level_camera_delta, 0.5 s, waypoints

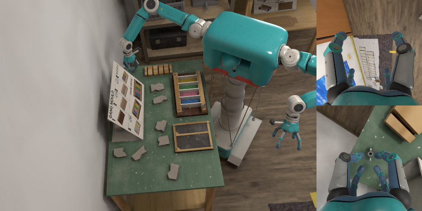R -341 1475 1352, 2 100 0, -15 0 -99, 36, tips 0 -25 123, 25 0 123, 0 25 123, -25 0 123. L 505 1363 669, -10 88 -46, -63 30 72, 124, tips 0 69 123, 68 0 123, 0 -69 123, -68 0 124. Base. Camera 1509, -9 82 56, 99 11 0

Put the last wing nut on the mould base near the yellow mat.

R505539499500503500500t500500500i501500500m500500500r500500500 L500500500500500500501t500501499i500500500m500500500r500500500 B500500500
